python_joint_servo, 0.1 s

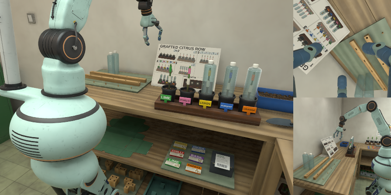R joints 12 19 92 0 44 -124, 572 -124 321, 32 -9 -94, -36 91 -21, 75, tips 0 -45 146, 39 23 146, -40 23 146. Torso joints 306. Base. Camera -596 -547 474, 86 33 -39, 36 -93 2
arm.servo_j([0.208, 0.334, 1.605, -0.003, 0.771, -2.172])
arm.gripper.move(0.075)
arm.move_thumb(0.000, -0.045, 0.146)
arm.move_index(0.039, 0.023, 0.146)
arm.move_middle(-0.040, 0.023, 0.146)
torso.move(0.306)
base.move(0.000, 0.000, 0.000)

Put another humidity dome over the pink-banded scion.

arm.servo_j([0.112, 0.358, 1.563, 0.001, 0.792, -2.164])
arm.gripper.move(0.076)
arm.move_thumb(0.000, -0.046, 0.146)
arm.move_index(0.040, 0.023, 0.146)
